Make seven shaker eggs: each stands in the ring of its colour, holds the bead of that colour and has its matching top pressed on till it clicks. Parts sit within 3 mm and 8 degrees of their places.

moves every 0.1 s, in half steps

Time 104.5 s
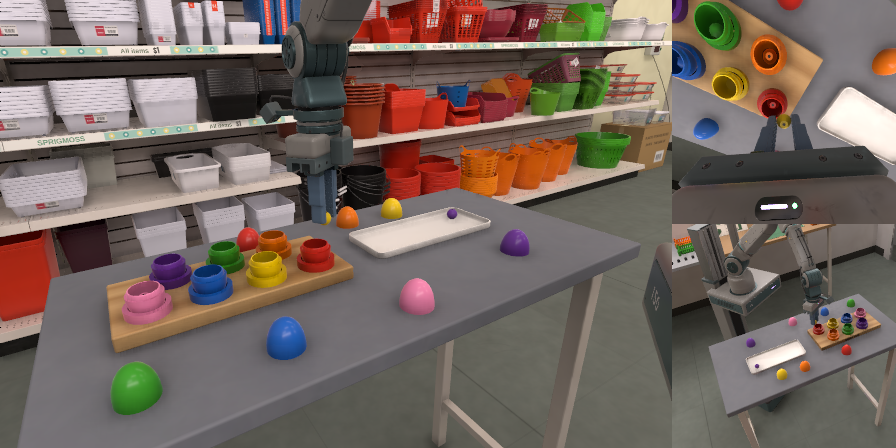C521 R491554394500600500545500589021e532447334

R410510439e469528464
R416514444e468532470
R431522453
R450528466500500502500
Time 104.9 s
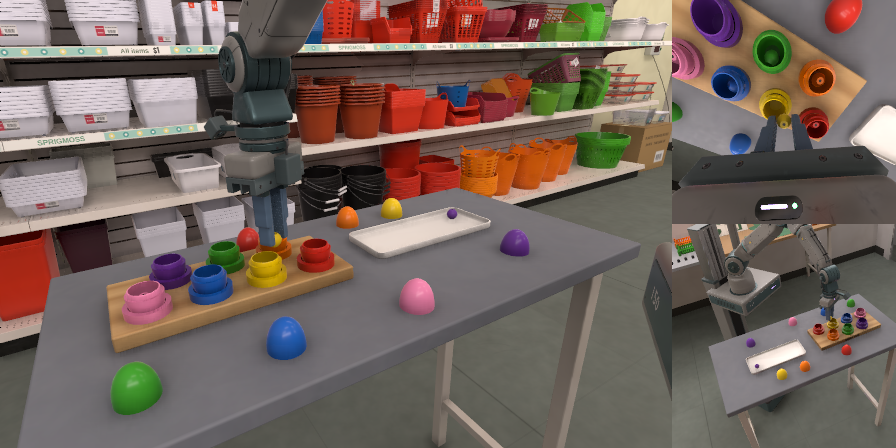C521 R474558383500600500545500589021e525453327

R473528482
R492522495
R500512500
hold
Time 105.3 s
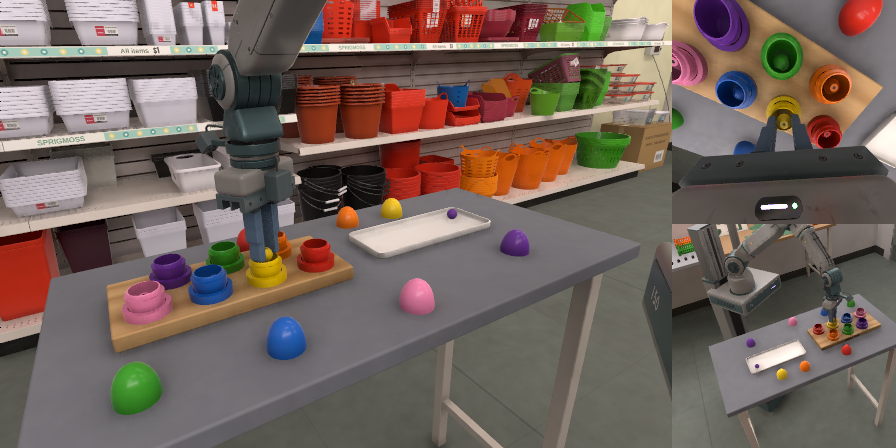C521 R472562382499600500545500589021e523456327

R500500500
hold
R500500500500500500511
R500500500
hold
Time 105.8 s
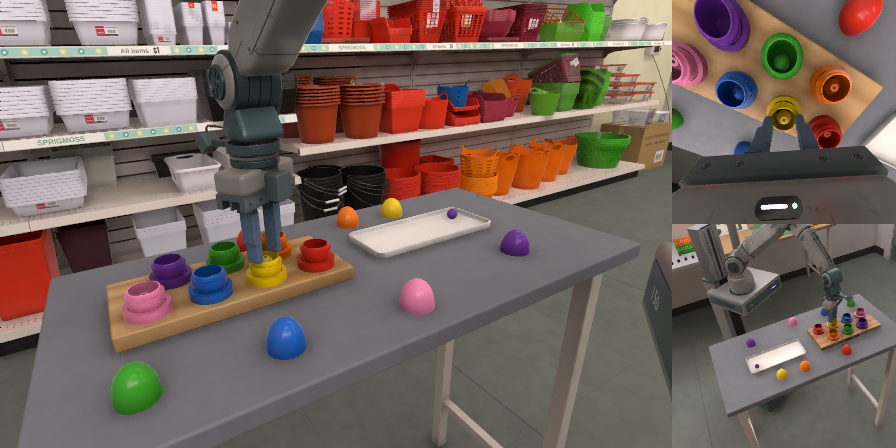C521 R472562382499600500545500589032e523456327

hold
hold
hold
R504486502
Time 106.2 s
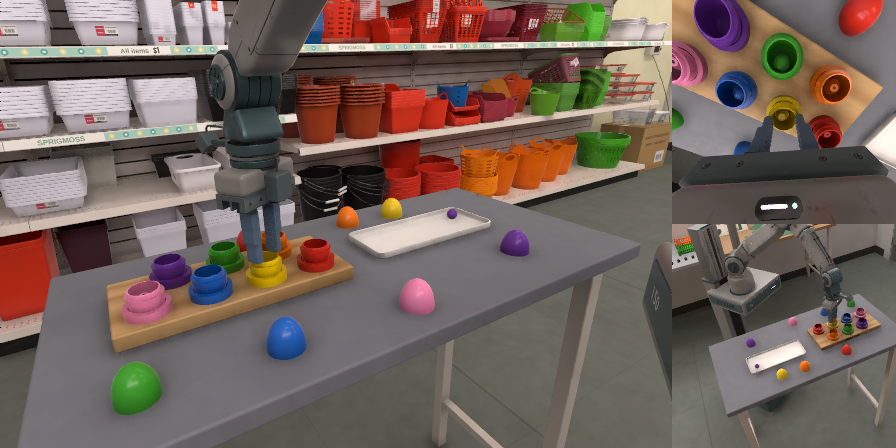C521 R472562382499600500545500589032e523456327

R509474509
R532468526
R557470546
R574478562e526472528
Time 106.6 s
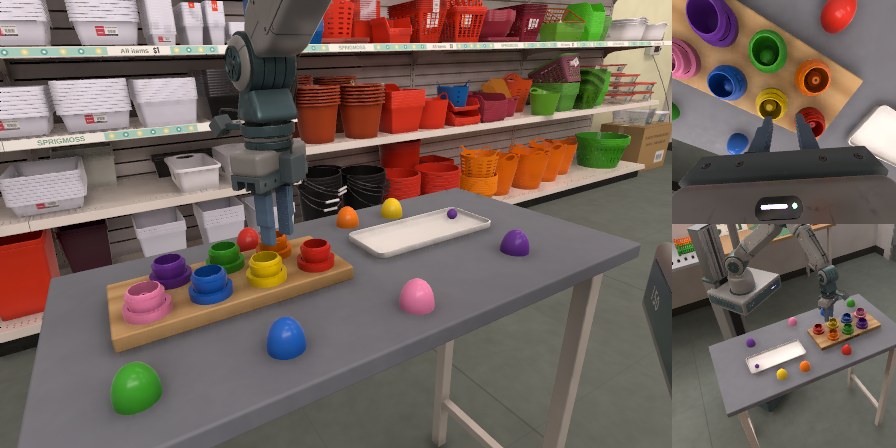C521 R479556387499600500545500589032e527451329

R581488566
R583496566
R585500568
R585500568
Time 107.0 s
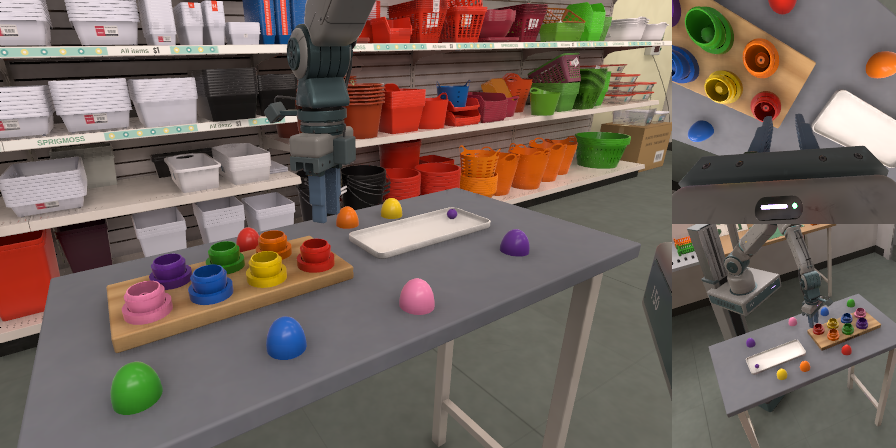C521 R496555401499600500545500589032e533447338

R583500566
R583498566e521496544
R583500568
R583502568
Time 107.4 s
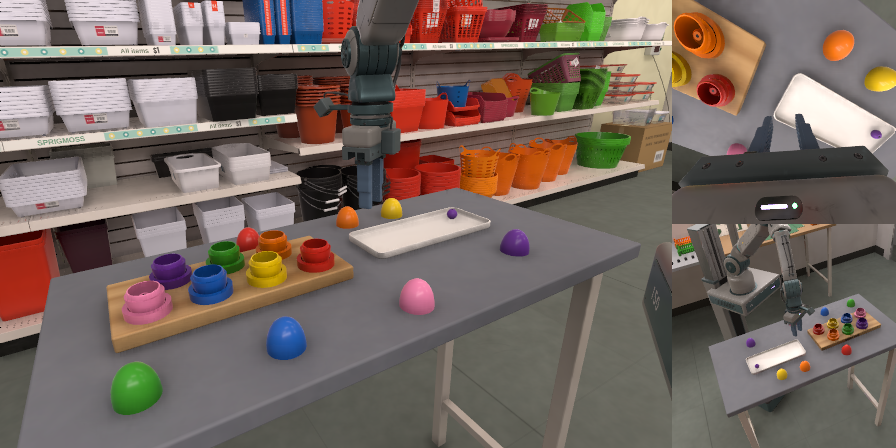C521 R514555416499600500545500589032e538445348

R583500568
R583500568
R583502566
R583508566e522514552
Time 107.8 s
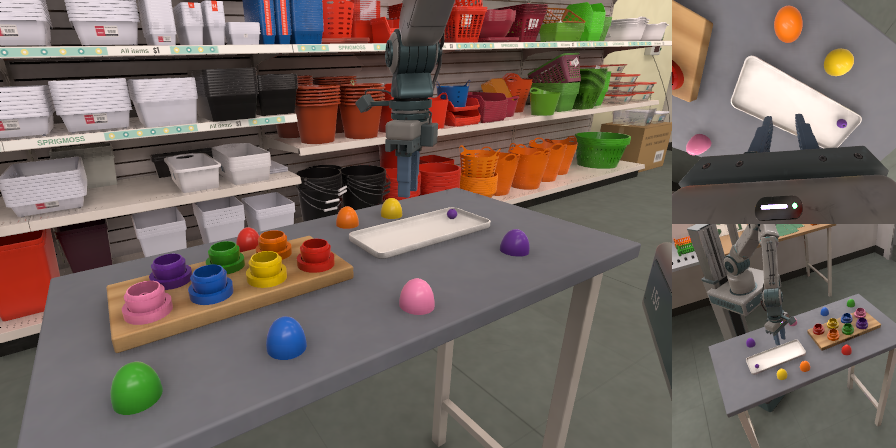C521 R532555430499600500545500589032e544445359

R583514566e520520556
R578524564
R572532559
R561534549
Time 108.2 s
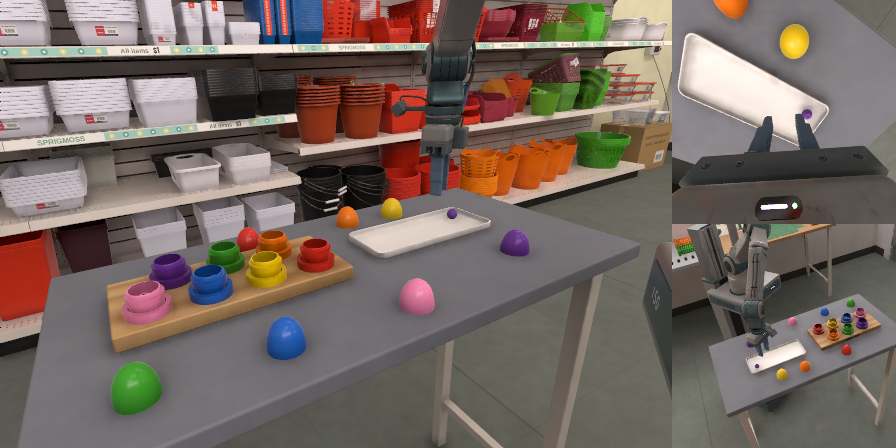C521 R549560444499600500545500589032e549450372

R545532537
R528524524
R517516513
R508506505
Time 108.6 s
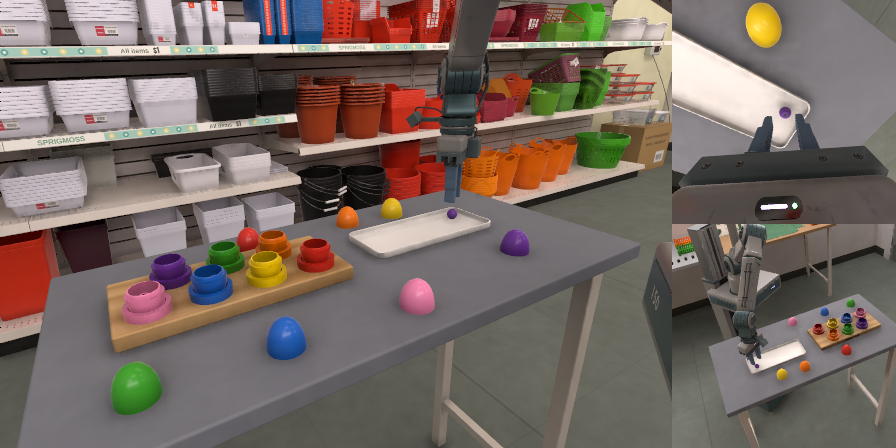C521 R556565450499600501545500589032e552454378

hold
R500500500
hold
R500502500
R500512500
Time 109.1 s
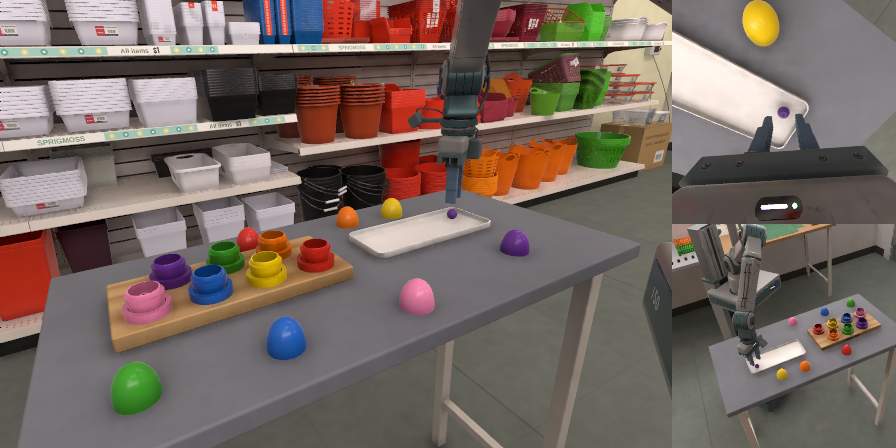C521 R556566450499600501545500589032e552455379

R500526500
R500532500
R500530500
R500522500
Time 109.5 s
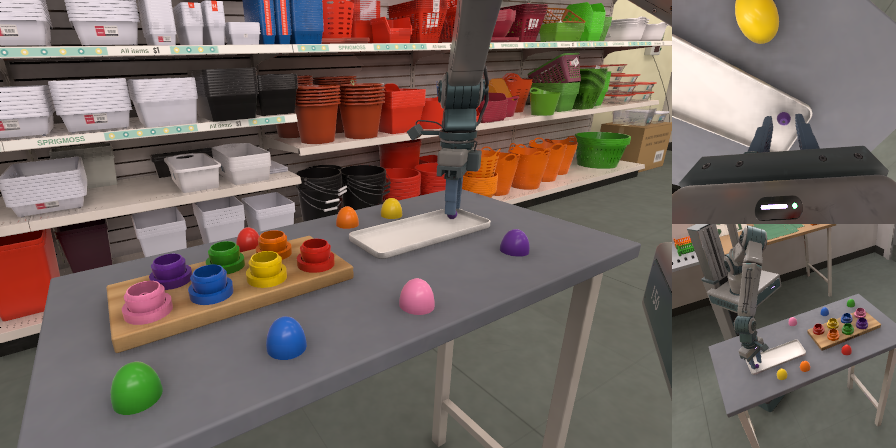C521 R556572450499600501545500589032e552458381

R500514500
R500506500
hold
hold
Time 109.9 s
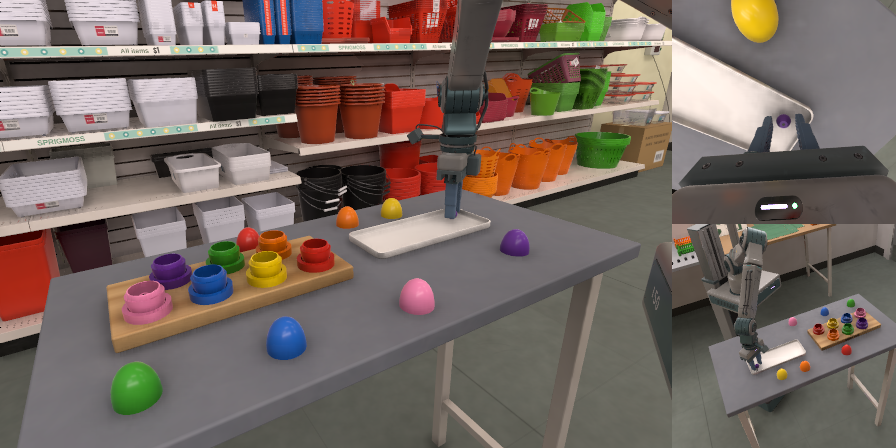C521 R556573450499600501545500589032e552459382

R500500500500500500486
hold
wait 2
R500498500
R500484500e495496492
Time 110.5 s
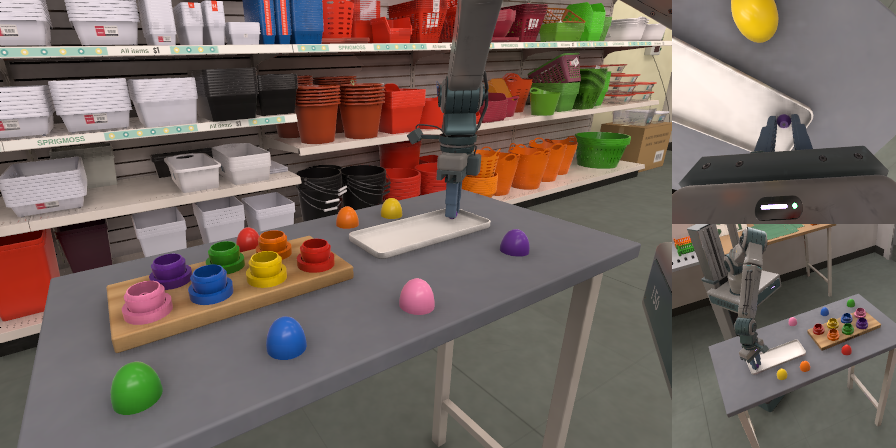C521 R556573450499600501545500589021e552459382

R496464498
R485438491
R471422484
R446428470
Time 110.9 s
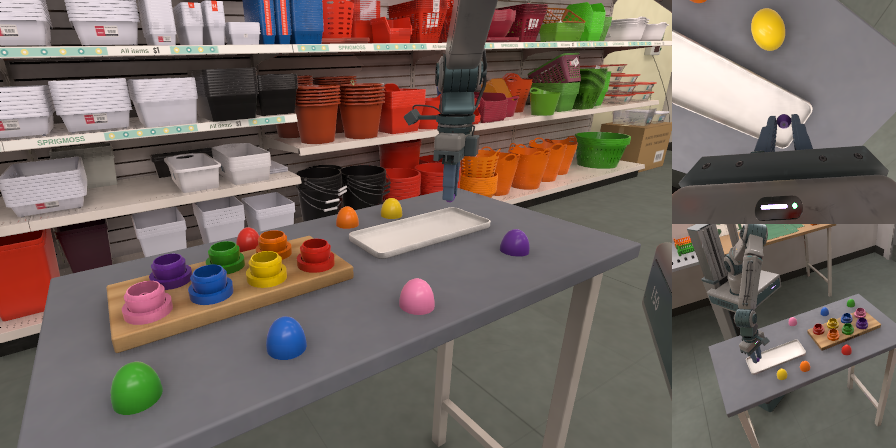C521 R553561448499600501545500589021e551453376

R425448456
R409470449
R406486447e460494449
R404496447e457502451
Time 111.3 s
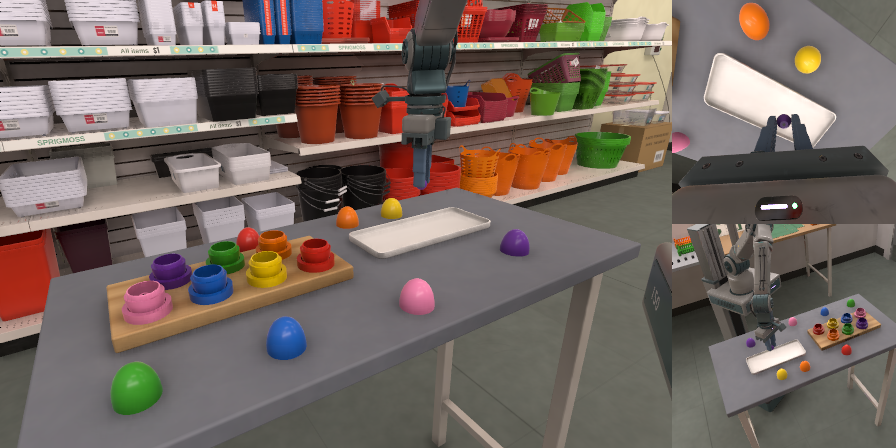C521 R536554438499600501545500589021e545448364

R404500445
R406500445
R406500445
R404500445
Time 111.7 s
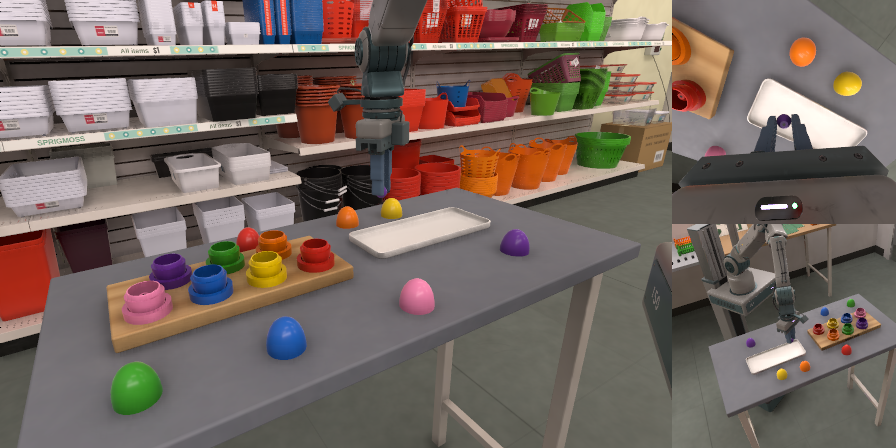C521 R515554426499600501545500589021e537449354

R402500447
R404500447
R406500447e465524461
R404500445
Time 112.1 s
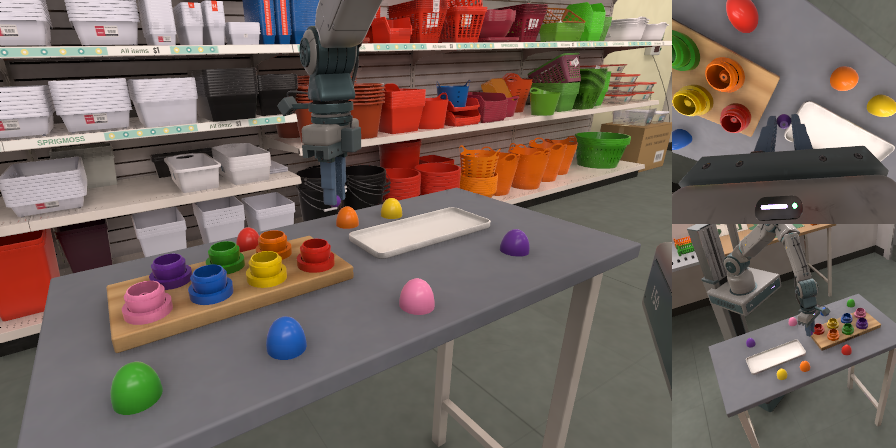C521 R495553415499600500545500589021e530453346

R404502445
R404500447
R406500447
R404500445
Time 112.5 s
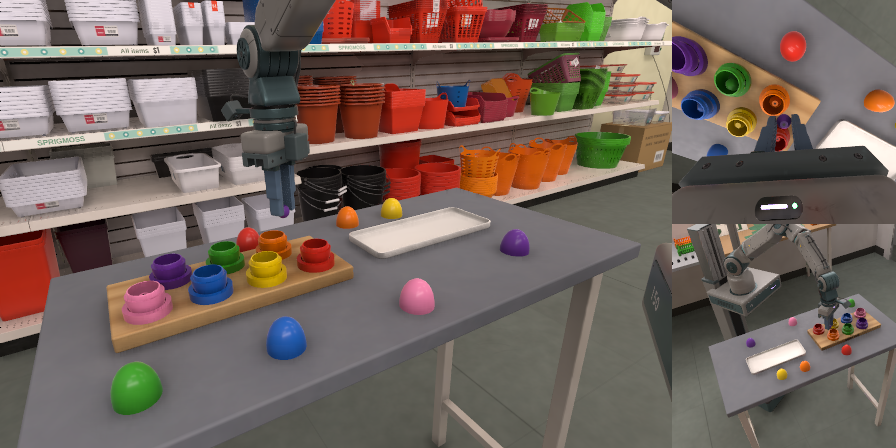C521 R474553403500600500545500589021e524459340

R404502445
R404504445e465550479
R406506447
R408510447
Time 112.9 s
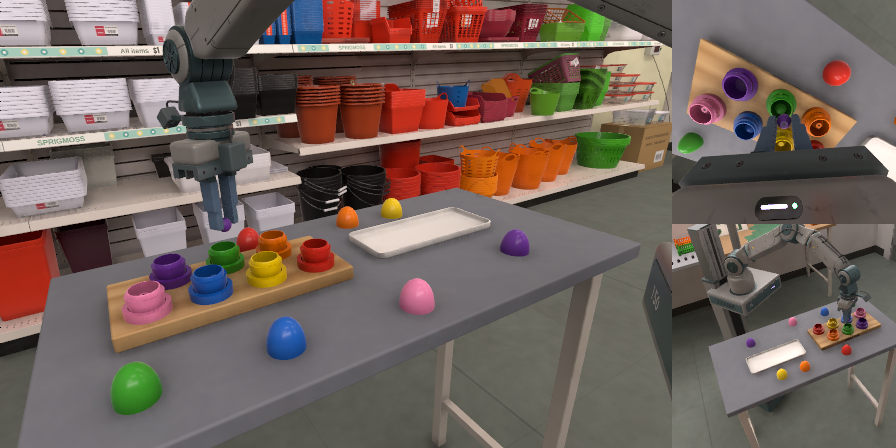C521 R453554392500600500545500589021e517469336

R413514452
R431522461
R450530470
R475528486
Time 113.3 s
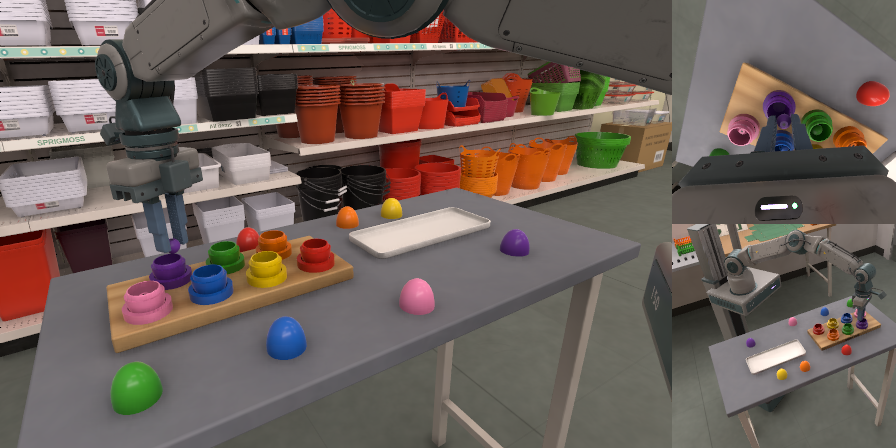C521 R438558383500600500545500589021e512483337

R492522497
R500512502
hold
hold
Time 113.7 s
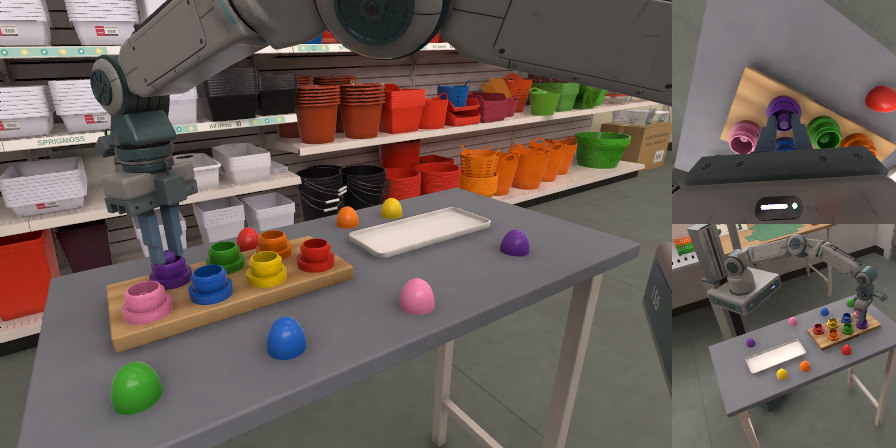C521 R437562383499600500545500589021e511485338

hold
R500498500500500500539
hold
R500500500
hold
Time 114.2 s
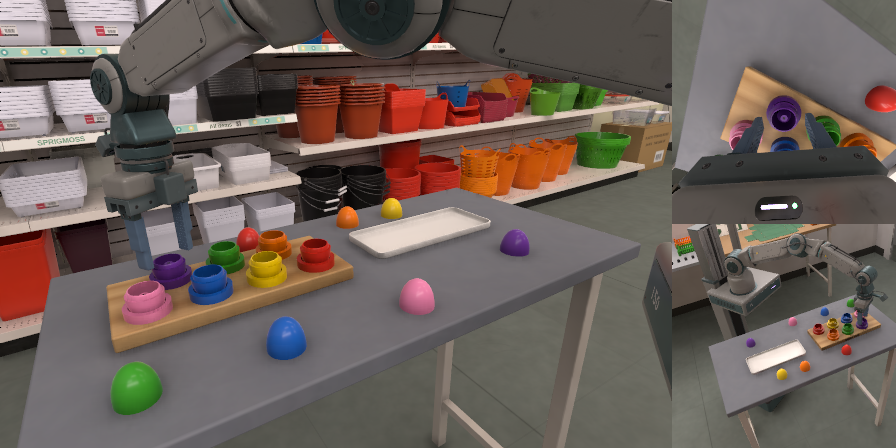C521 R437561382499600500545500589060e511485338

hold
hold
hold
hold
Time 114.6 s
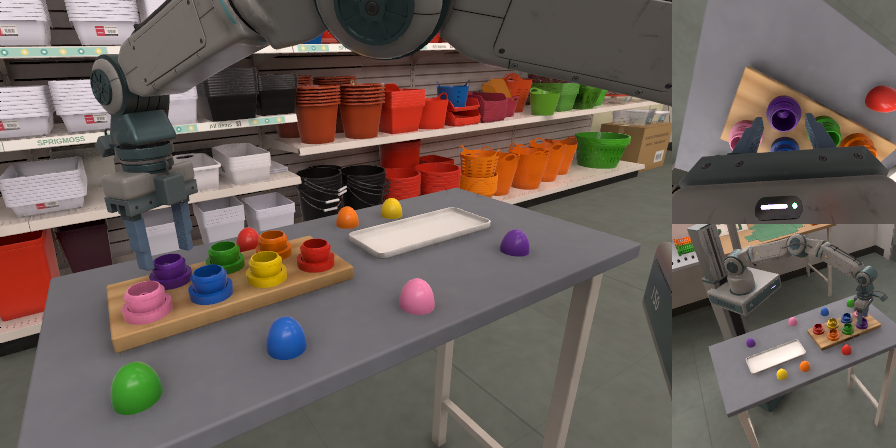C521 R437561382499600500545500589060e511485338

R502488502
R505476508
R516468531
R526470554
